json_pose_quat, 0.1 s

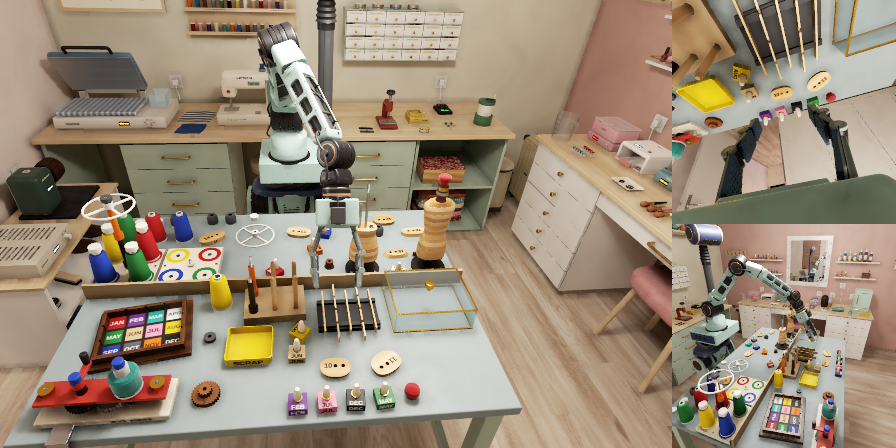R 697 108 1051, 52 -2 -86, 3 100 0, 81. Base. Camera 1389 23 1683, -82 9 -57, 9 100 3
{"arm": {"position": [0.697, 0.108, 1.051], "rotation": [0.268, 0.015, 0.963, -0.004], "gripper": 0.081}, "base": [0.000, 0.000, 0.000]}

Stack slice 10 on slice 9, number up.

{"arm": {"position": [0.729, 0.105, 1.013], "rotation": [0.240, 0.019, 0.971, -0.006]}}
